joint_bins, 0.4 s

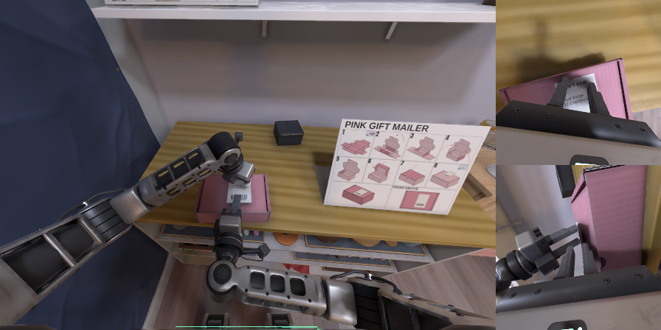R joints 15 6 -82 99 118 90 -6, 371 31 902, 97 -10 -21, -21 -1 -98, 15. L joints 43 17 -58 98 34 -90 33, 467 25 892, 31 -14 -94, -44 -90 -1, 36. Torso joints 475. Base. Head 0 48. Camera 118 0 1346, 67 0 -74, 0 -100 0

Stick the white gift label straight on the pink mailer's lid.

130 131 114 140 132 146 126 35 128 128 128 128 128 128 128 83 128 128 128 128 128 128
